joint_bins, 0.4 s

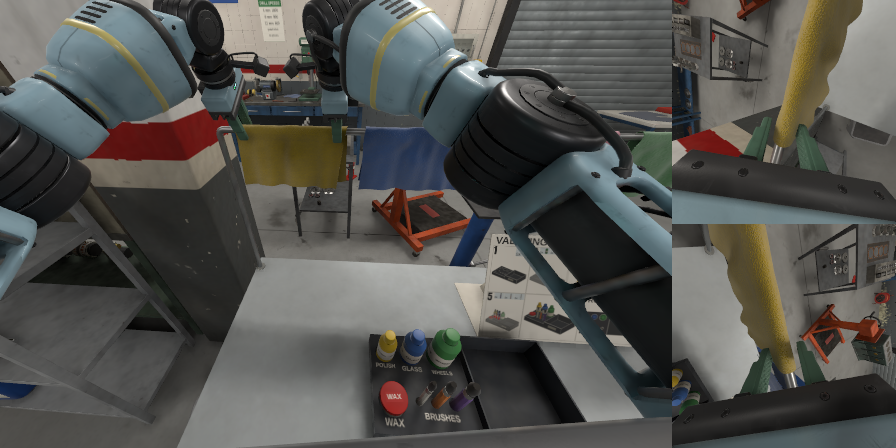R joints 118 -5 -82 33 -105 89 -47, 650 -38 1304, 49 -6 -87, 86 -9 50, 35. L joints 115 15 -77 44 78 -87 113, 676 185 1305, 49 -5 -87, -87 9 -49, 35. Torso joints 517. Base. Camera 98 -5 1455, 79 -4 -62, -5 -100 0

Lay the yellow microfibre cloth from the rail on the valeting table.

128 127 128 127 128 128 128 71 128 128 128 128 128 128 128 67 128 128 128 128
